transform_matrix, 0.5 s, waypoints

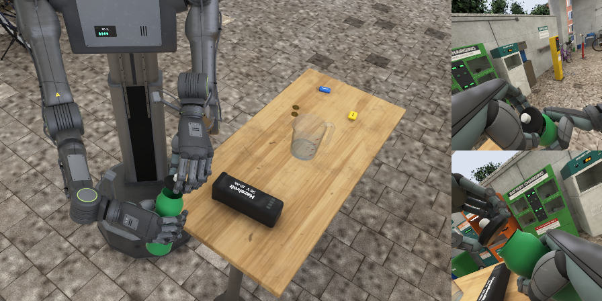R 723 154 163, -44 80 -41, 85 52 11, 19, tips 19 34 145, 25 75 147, 5 67 148, -15 74 143, -33 97 129. L 712 150 283, 29 -29 -91, -95 -20 -24, 53, tips 18 -21 148, 25 -92 149, 5 -91 149, -15 -83 145, -33 -86 130. Camera 1357 141 1042, -69 14 -71, 14 99 6
right matrix: -0.296 0.849 -0.437 0.723 0.300 0.517 0.801 0.154 0.907 0.106 -0.408 0.163; gripper: 0.019; thumb: 0.019 0.034 0.145; index: 0.025 0.075 0.147; middle: 0.005 0.067 0.148; ring: -0.015 0.074 0.143; little: -0.033 0.097 0.129
left matrix: 0.116 -0.949 0.293 0.712 -0.934 -0.205 -0.293 0.150 0.338 -0.240 -0.910 0.283; gripper: 0.053; thumb: 0.018 -0.021 0.148; index: 0.025 -0.092 0.149; middle: 0.005 -0.091 0.149; ring: -0.015 -0.083 0.145; little: -0.033 -0.086 0.130

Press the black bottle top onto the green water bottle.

right matrix: -0.300 0.849 -0.436 0.723 0.304 0.518 0.800 0.154 0.904 0.107 -0.413 0.164; gripper: 0.004; thumb: 0.020 0.071 0.132; index: 0.024 0.063 0.144; middle: 0.006 0.060 0.145; ring: -0.015 0.068 0.142; little: -0.033 0.096 0.129
left matrix: 0.114 -0.947 0.300 0.719 -0.933 -0.206 -0.296 0.144 0.342 -0.246 -0.907 0.264; gripper: 0.038; thumb: 0.023 -0.068 0.132; index: 0.024 -0.062 0.141; middle: 0.005 -0.073 0.144
